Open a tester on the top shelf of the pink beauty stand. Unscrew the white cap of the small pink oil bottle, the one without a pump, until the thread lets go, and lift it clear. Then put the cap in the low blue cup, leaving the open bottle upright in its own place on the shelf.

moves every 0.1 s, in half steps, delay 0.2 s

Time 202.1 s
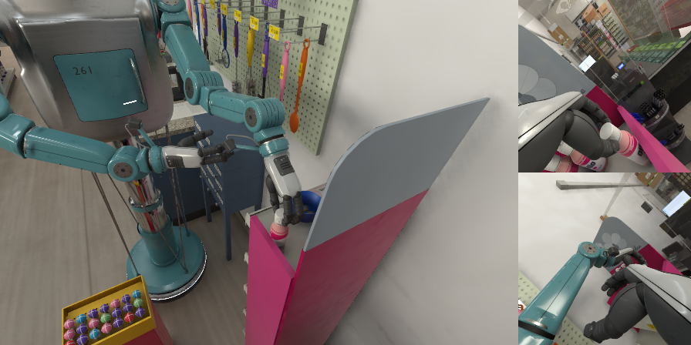C541 R484588387568496573572493431064t515507625i521587626m504586625e367569372 L523607344507599488452514587025t515475625i521434626m504436625e469573430

L502494501t501488498i500507498m500500499
L505486503t501486498i500508498m500501499
L508470506t501488498m500503499
L507456510i499508498
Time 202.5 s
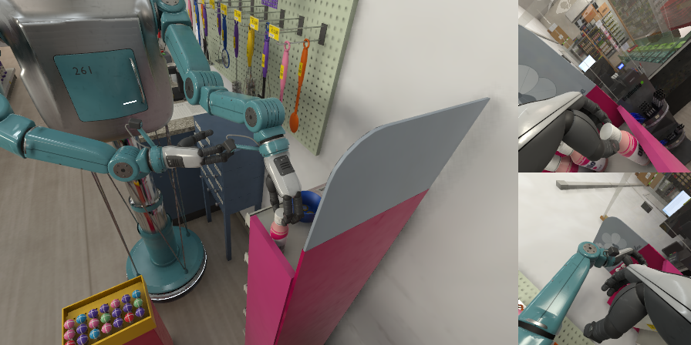C541 R484588387568496573572493431064t515507625i521587626m504586625e367569372 L523607344506599488452513587023t515474624i521435626m504437625e470573430

L505448515i499509497
L501450516t501487497m500505498e513500509
L500464513t501486496i499509497e516502512
L499478509t501485496e513502509
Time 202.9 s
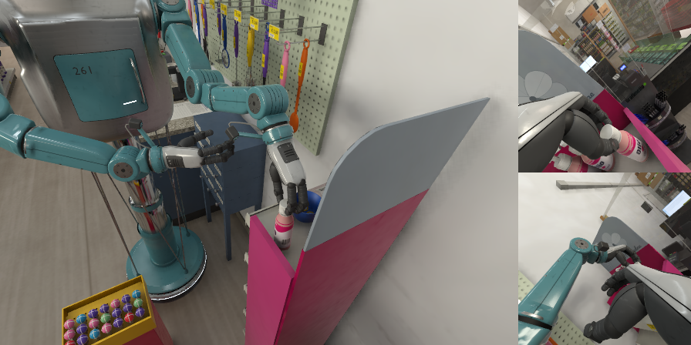C541 R484588387568496573572493431064t515507625i521587626m504586625e367569372 L525598347507599488452514587022t515474624i521437625m504436625e471572430

Lm501506498
L498494501
hold
L500498500
